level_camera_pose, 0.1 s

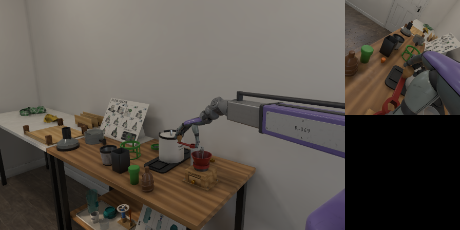R 62 396 1061, -23 97 -8, -80 -15 58, 93, tips 14 -11 122, 22 105 117, 4 105 123, -13 100 119, -28 99 100. Base. Camera 596, 0 25 97, 100 1 0
R515599515477597492420485558093t500500500i500500500m500500500r500500500l500500500 B500500500

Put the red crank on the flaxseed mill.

R524596515477597492420486558086t499512502i500498501m500490501
